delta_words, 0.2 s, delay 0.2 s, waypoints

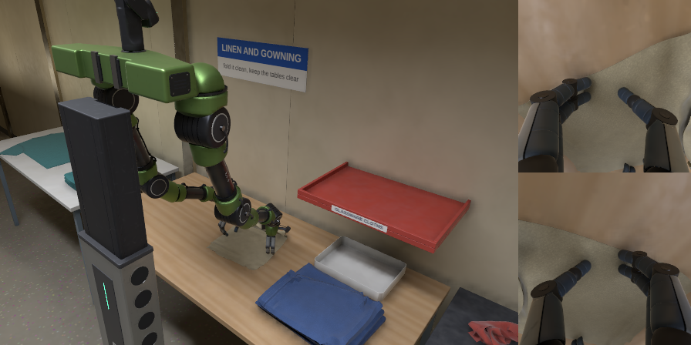R 69 1089 1484, -1 100 -1, -12 -1 -99, 37, tips 0 -28 145, 12 27 146, -12 26 147. L -128 1088 1619, 0 100 -1, 87 0 49, 37, tips 0 27 146, 12 -26 146, -12 -27 146. Base. Camera 1107, 1 43 90, 100 -1 0

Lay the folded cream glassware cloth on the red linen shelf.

R down 4 tipaway 0 open 1t500500500i500500500m500500500 L down 6 cw 1 close 1t500500500i500500500m500500500 B500500500
